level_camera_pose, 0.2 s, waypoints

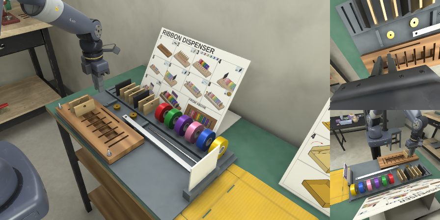R -244 520 803, 0 100 -1, 69 -1 -72, 16. Base. Camera 637, 1 61 79, 100 -1 0
R439630451500600499569499428016 B500500500

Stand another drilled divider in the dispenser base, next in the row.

R449630460501600499569499428016
